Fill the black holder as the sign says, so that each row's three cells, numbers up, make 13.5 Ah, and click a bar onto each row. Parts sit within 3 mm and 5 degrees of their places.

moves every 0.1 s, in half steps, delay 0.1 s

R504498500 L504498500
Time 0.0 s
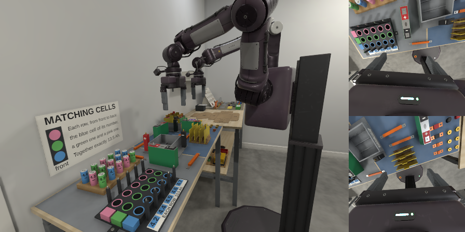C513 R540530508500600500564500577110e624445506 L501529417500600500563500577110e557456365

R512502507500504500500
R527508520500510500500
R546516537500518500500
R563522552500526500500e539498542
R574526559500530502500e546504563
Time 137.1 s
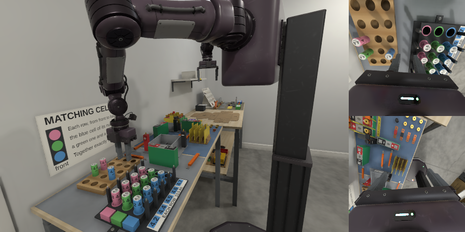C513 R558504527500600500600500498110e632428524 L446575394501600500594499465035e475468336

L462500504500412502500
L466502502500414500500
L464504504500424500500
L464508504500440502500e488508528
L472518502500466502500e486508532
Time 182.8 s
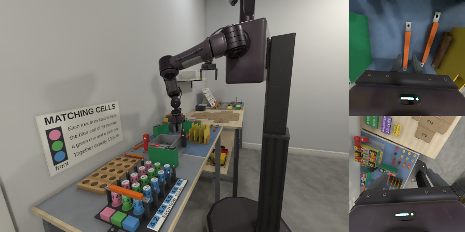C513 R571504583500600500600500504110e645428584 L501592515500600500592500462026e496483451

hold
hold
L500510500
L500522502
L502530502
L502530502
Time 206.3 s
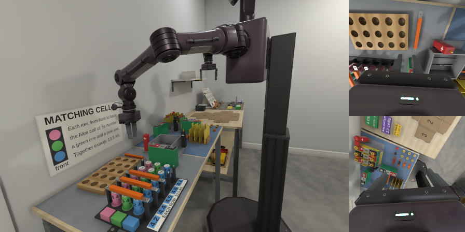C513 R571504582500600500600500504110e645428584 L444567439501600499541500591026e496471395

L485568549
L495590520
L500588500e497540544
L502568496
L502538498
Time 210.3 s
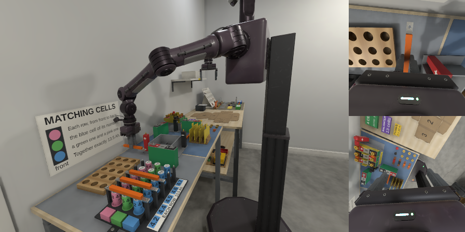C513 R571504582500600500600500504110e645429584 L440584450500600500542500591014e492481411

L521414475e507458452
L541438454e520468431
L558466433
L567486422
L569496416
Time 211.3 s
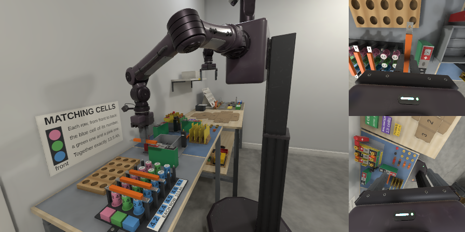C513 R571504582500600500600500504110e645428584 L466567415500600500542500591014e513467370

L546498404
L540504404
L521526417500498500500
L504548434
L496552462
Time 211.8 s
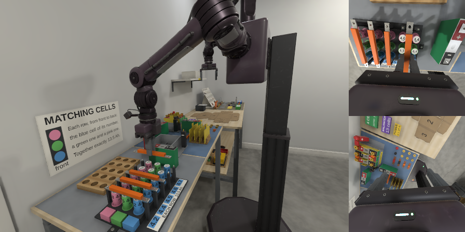C513 R572504582500600500600500504110e645428584 L475571390500600500541500591014e529462359

L499544488
L502524498
hold
L506498500
hold
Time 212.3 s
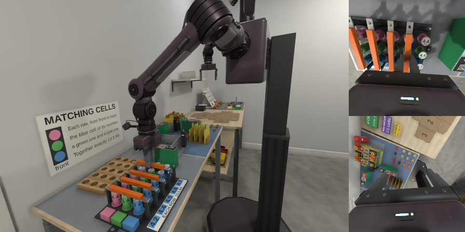C513 R571504582501600500600499504110e645428584 L474579387500600500541500591014e527463360

hold
hold
hold
hold
hold
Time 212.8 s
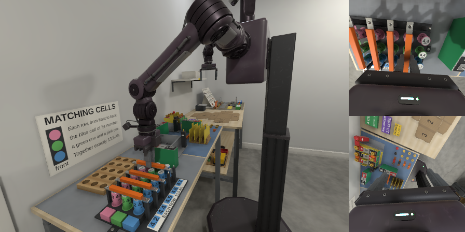C513 R571504582501600500600499504110e645428584 L474579387500600500541500591014e527463360

L504496502
hold
hold
hold
L502508500
L502520500
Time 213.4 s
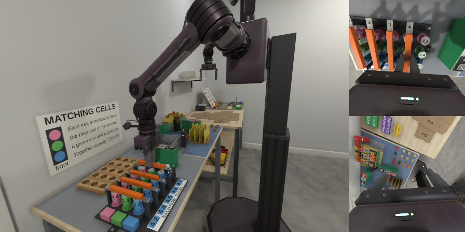C513 R571504582500600500600500504110e645428584 L475579387500600500541500591014e527463360

L502524500
L502522502
L502522500
L502524500
L502526500
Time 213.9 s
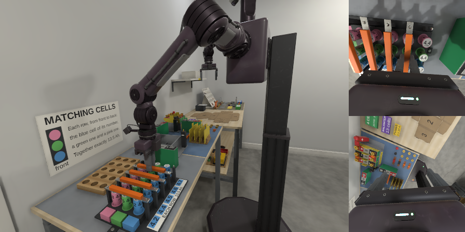C513 R572504583500600500600500504110e645428584 L474583388500600500541500591014e524464362

hold
hold
hold
hold
L502518500
L502510500
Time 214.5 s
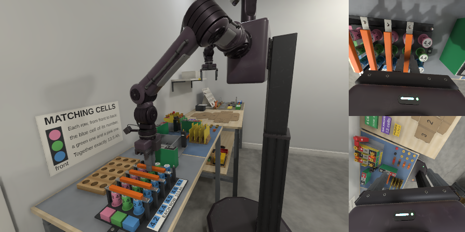C513 R572504583500600500600500504110e644428584 L474583388500600500540500591014e523465362

L502502500
L502496500
L502494500
hold
hold
hold
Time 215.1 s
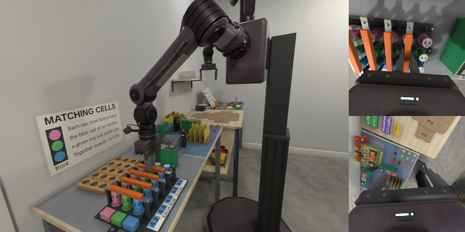C513 R571504582501600500600499504110e645428584 L474583388500600500541500591014e524464362

L502494500500502500512
hold
hold
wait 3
L504496502
L504478502
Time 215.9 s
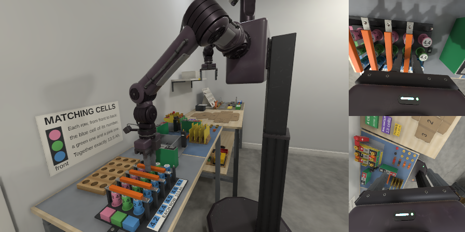C513 R571504582500600500600500504110e645428584 L474583387500600500541500591026e525464362

L504456506
Re496496500 L512438527e525496485
L519430549500502500500
L521448555502512500500
L521474553502522496500
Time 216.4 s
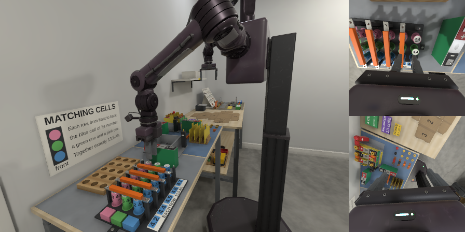C513 R571504582501600500600499504110e645428584 L476570393500600500542500591026e530463359

L521488555502530496500
L522494563504534496500
L530496578504536496500
L535498592504536496500
L536498598504536496500
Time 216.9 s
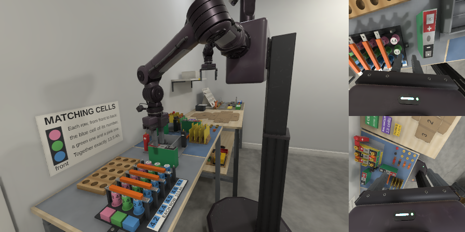C513 R571504582501600500600499504110e645428584 L481566408503600502563496578026e525464361

L536498600504536496500
L536498600504536496500
L536498598504536496500
L537500596504536496500e438512563
L536498598504536496500e438510573
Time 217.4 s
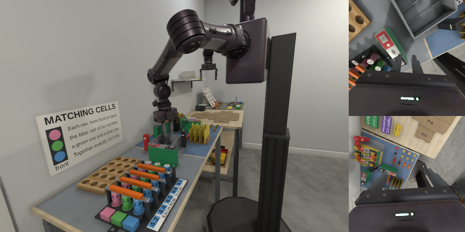C513 R571504582500600500600500504110e645428584 L492566438508600504587491548026e511468372

L534496598504536496500e443518577
L536498598504536496500e447518585
L536500596504536496500
L535498596504536496500
L537498596504536496500
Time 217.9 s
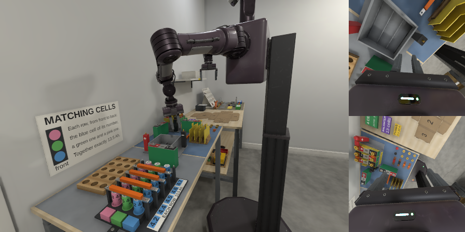C513 R571504582500600500600500504110e645428584 L501566465513599504598486515026e496472394

L536498596504534496500
L535500592504534496500
L531498586504536496500
L526498570504536496500e493490584
L521500553504534496500e496474570
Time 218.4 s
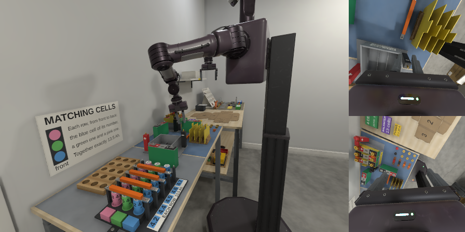C513 R571504583500600500600500504110e645428584 L510566492518598502597482481026e490476421

L519502551504530496500e502486570
L519508555504522498500e508504571
L519532553502512500500e512516565
L517560545
L510582527
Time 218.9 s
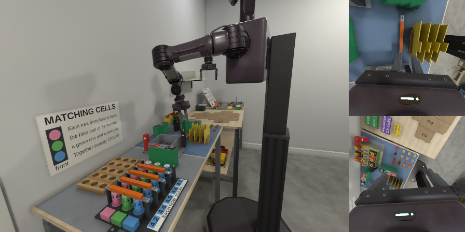C513 R572504583500600500600500504110e645428584 L515568506521598500589481458026e491474440

L504590506
L500576496
L500552494
L500526496
hold
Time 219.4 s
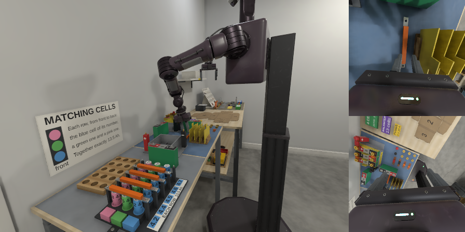C513 R571504583500600500600500504110e645428584 L517590511521598499589481458026e495485448

hold
hold
hold
hold
hold
hold
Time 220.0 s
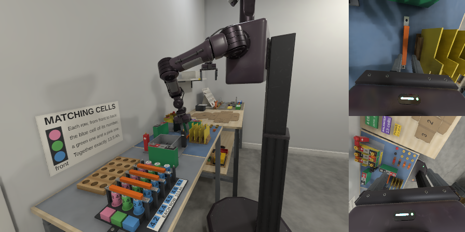C513 R571504583500600500600500504110e645428584 L517591511521598499589481458026e495486448

L500500494
hold
hold
hold
L500510498
L500522498
